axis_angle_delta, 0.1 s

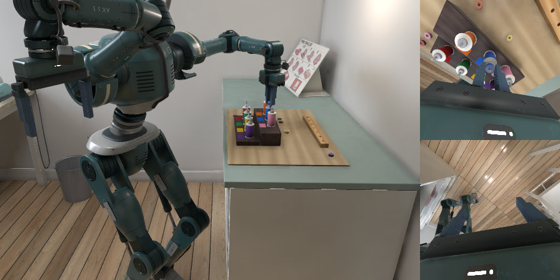R 340 -486 338, 0 0 -100, 0 -100 0, 110. L 330 429 141, 1 -1 -100, 90 -43 1, 19. Base. Camera 934 -822 568, -54 74 -40, 81 59 0

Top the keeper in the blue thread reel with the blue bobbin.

right position: 0.0 0.0 0.0
left position: 0.0 0.0 -0.1; rotation: 0.11 0.99 0.00 0.5; gripper: 3.2
base: 0.0 0.0 0.0
